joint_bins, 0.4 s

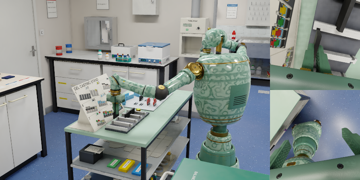R joints 119 51 -90 115 -112 122 -156, 409 -216 237, 0 0 -100, 0 -100 0, 110. L joints 142 115 -110 72 114 -132 -49, 187 747 79, 0 0 -100, -81 -58 0, 7. Torso joints 330. Base. Camera -1421 1541 741, 83 -48 -28, -50 -86 0

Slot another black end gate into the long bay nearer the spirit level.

128 128 128 128 128 128 128 255 129 131 124 129 124 134 125 0 128 128 128 128
